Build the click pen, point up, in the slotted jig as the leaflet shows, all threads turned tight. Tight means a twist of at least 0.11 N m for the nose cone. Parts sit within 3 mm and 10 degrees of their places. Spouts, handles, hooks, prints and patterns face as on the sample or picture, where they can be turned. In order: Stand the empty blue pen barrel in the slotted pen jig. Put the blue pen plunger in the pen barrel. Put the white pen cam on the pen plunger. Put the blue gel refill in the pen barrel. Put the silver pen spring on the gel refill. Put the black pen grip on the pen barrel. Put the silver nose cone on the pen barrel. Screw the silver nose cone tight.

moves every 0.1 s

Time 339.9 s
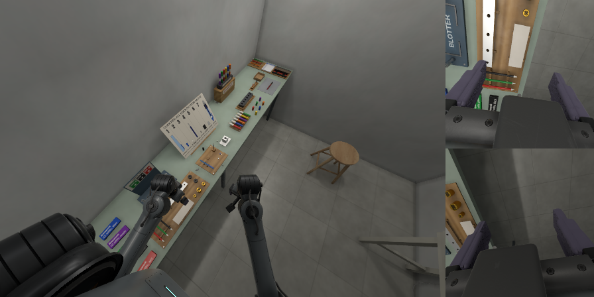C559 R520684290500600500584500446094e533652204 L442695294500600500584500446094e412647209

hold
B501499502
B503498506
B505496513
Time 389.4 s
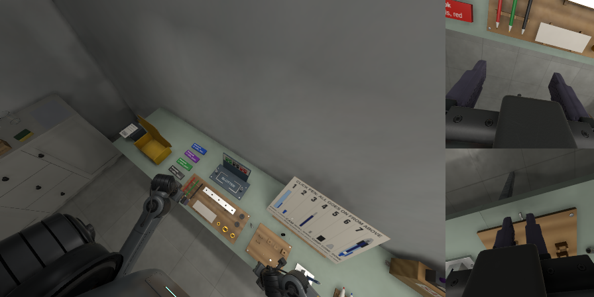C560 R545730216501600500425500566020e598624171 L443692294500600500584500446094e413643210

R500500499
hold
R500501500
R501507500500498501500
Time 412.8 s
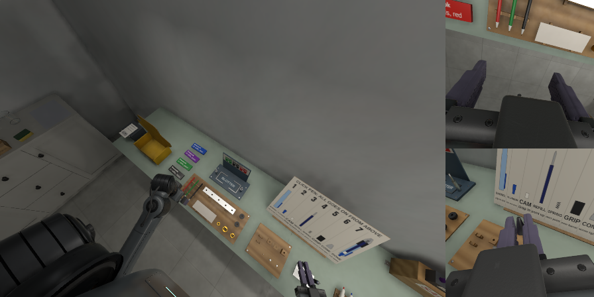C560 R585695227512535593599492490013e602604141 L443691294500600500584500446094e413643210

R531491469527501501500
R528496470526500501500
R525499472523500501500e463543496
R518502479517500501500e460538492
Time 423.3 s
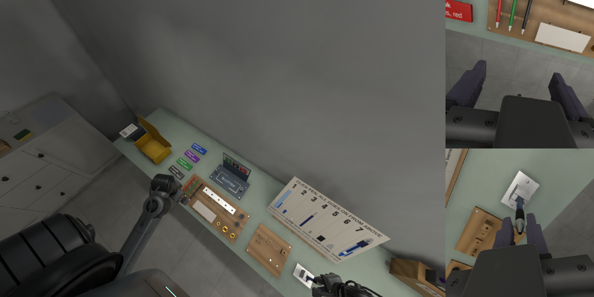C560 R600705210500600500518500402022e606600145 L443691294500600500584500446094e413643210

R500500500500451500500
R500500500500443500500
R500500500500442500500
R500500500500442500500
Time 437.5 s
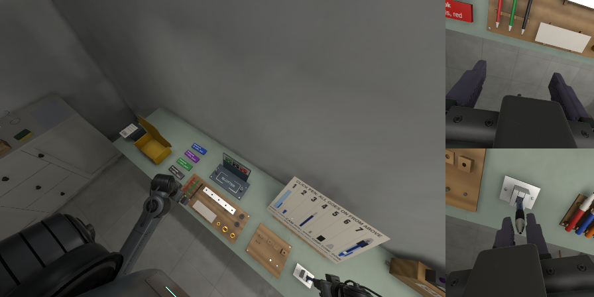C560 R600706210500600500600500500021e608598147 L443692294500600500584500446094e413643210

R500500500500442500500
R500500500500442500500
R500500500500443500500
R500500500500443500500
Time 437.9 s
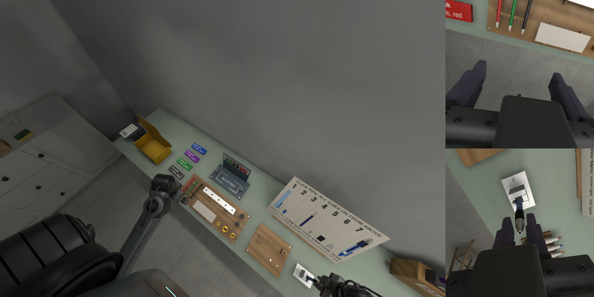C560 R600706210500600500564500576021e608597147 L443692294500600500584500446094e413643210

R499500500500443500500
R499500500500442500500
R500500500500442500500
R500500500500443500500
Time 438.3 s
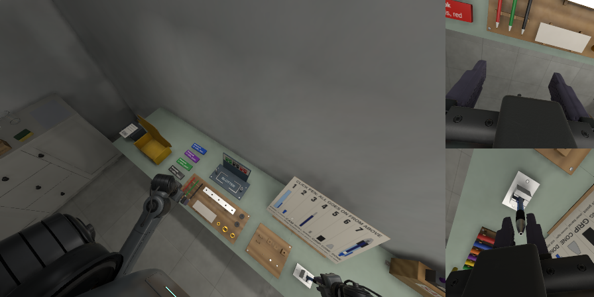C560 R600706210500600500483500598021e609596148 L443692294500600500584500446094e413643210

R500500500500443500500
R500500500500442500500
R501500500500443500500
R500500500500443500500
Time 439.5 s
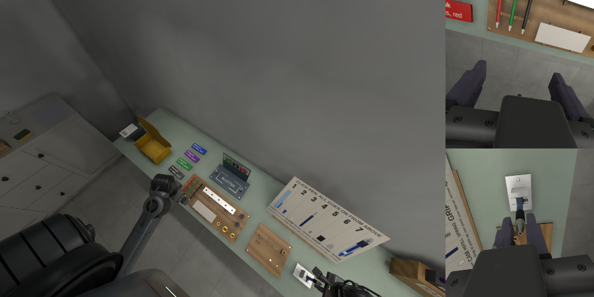C560 R600706210501600500450500413021e611593150 L443691294500600500584500446094e413643210

hold
hold
hold
hold
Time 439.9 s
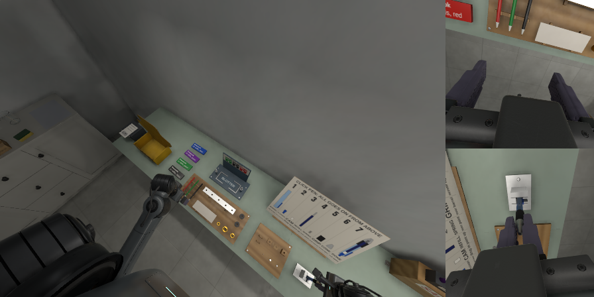C560 R600706210500600500452500412013e611593150 L443691294500600500584500446094e413643210

hold
R500500500500524500500
R500500500500549500500
R500500500500557500500
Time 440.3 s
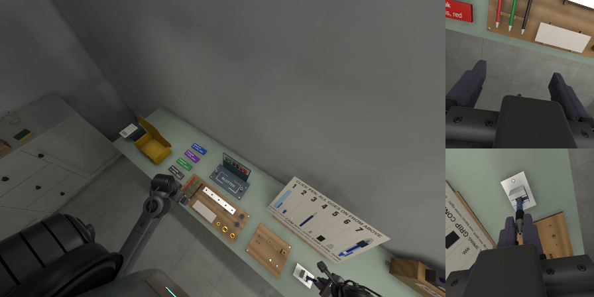C560 R600706210500600500417500444013e611593150 L443691294500600500584500446094e413643210

R499500500500557500500
R500500500500558500500
R500500500500558500500
R500500500500558500500
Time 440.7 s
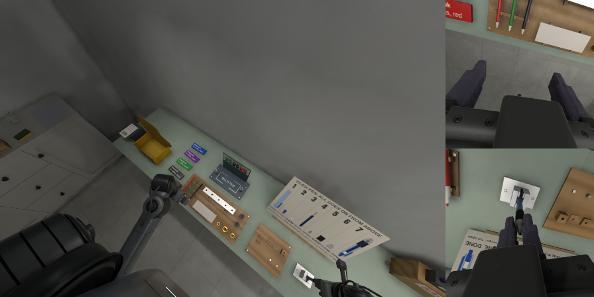C560 R600706210500600500404500527013e610594149 L443691294500600500584500446094e413643210

R500500500500558500500
R500500500500558500500
R500500500500558500500
R500500500500558500500
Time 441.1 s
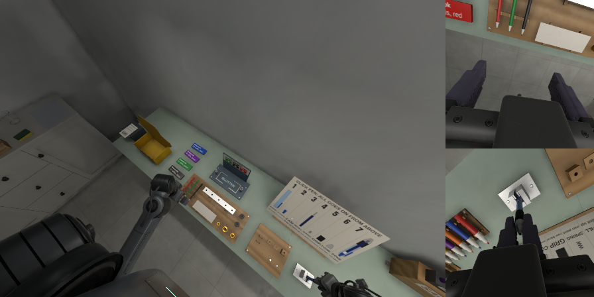C560 R600706210500600500460500592013e609595148 L443691294500600500584500446094e413643210

R500500500500558500500
R500500500499557500500
R500500500499557500500e500501501
R500500500500558500500
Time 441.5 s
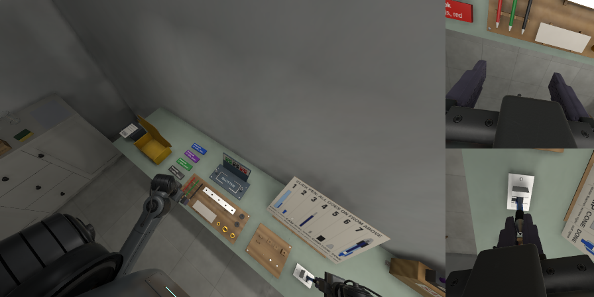C560 R600706210500600500544500590013e609597148 L443691294500600500584500446094e413643210

R500500500500558500500
R500500500500558500500
R500500500500558500500
R500500500500558500500
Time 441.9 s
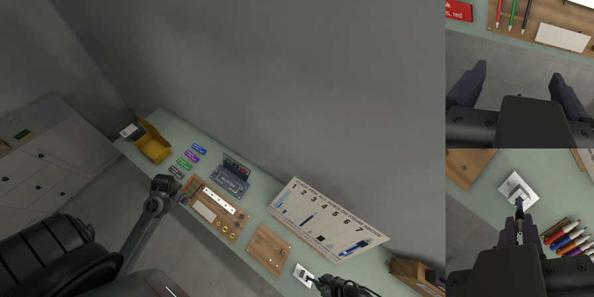C560 R600706210500600500597500524013e608598147 L443692294500600500584500446094e413643210

R500500500500558500500
R500500500500559500500
R500500500500559500500
R500500500500558500500
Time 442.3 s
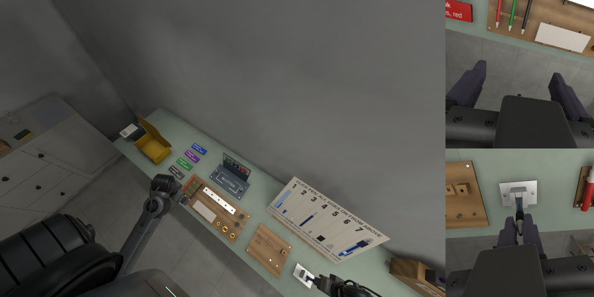C560 R600706210500600500581500441014e607599146 L443692294500600500584500446094e413643210

R499501500500559500500
R499501500500559500500
R499501500501554500500e499501499
R499501501501534500500
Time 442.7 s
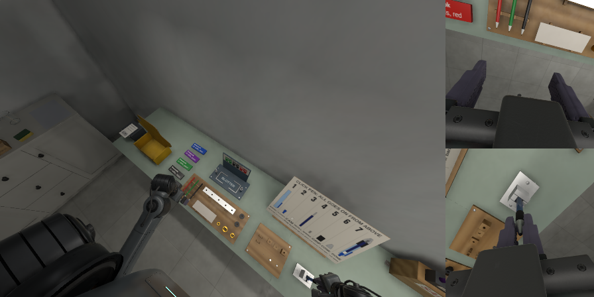C560 R600706210501600500513500401014e606601145 L443692294500600500584500446094e413643210

hold
R499500501500503501500
hold
hold
R499500501500500500510
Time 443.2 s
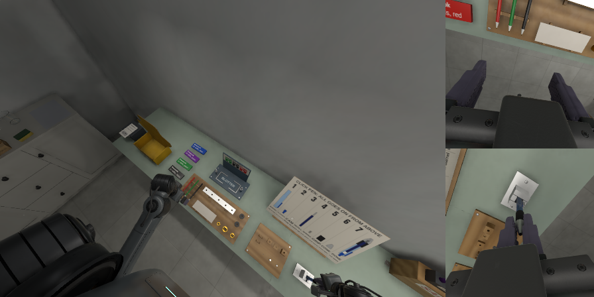C560 R600706210500600500508500400013e606601145 L443692294500600500584500446094e413643210

hold
hold
hold
hold
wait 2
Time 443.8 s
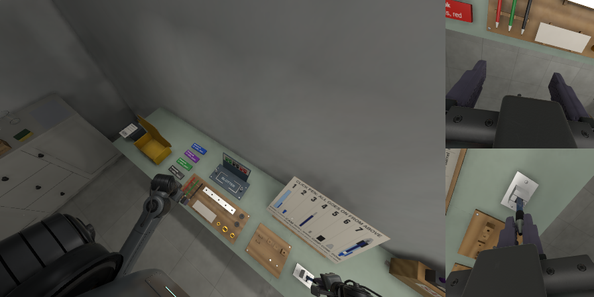C560 R600706210500600500508500400013e606601145 L443692294500600500584500446094e413643210

hold
hold
hold
hold
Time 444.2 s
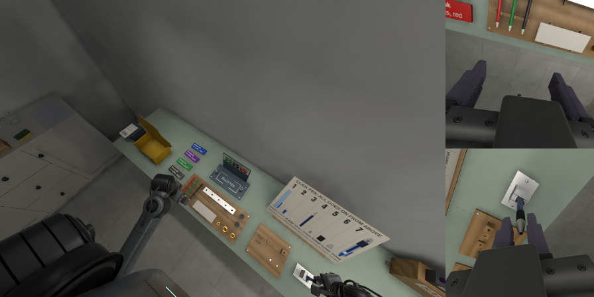C560 R600706210500600500508500400023e606601145 L443692294500600500584500446094e413643210

R500493500500496500500
R500485499500490500500
R500476499500485500500
R499471499500481500500
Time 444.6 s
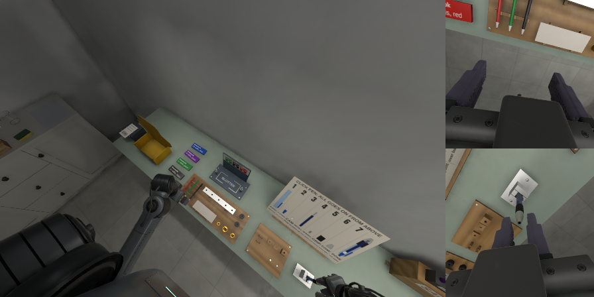C560 R600699210500600500525500403023e607597144 L443692294500600500584500446094e413643210

R495468498500479500500
R490469495500479500537
R490475495500483500500
R493483496500488500500
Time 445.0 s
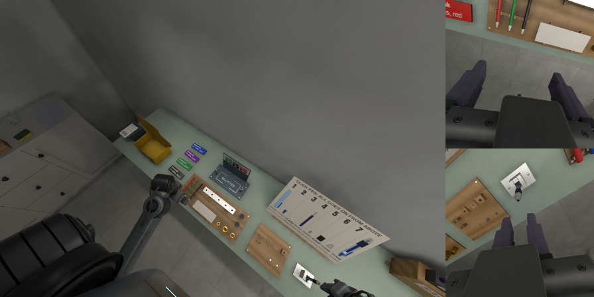C560 R596686208500600500551500414023e609588142 L443692294500600500584500446094e413643210

R496492499500494500500
R498498500
hold
hold
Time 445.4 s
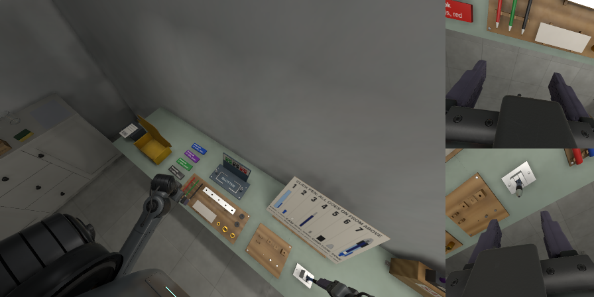C560 R596685208501600500554500416060e609587141 L443692294500600500584500446094e413643210

hold
hold
hold
hold
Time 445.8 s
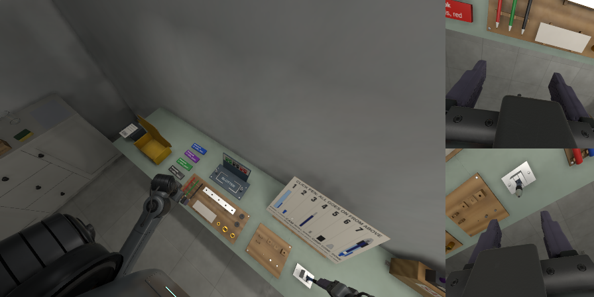C560 R596685208500600500554500416060e609587142 L443692294500600500584500446094e413643210

hold
hold
hold
hold
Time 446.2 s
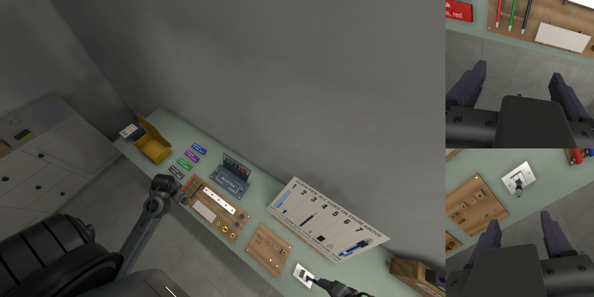C560 R596685208500600500554500416060e609587142 L443692294500600500584500446094e413643210

done
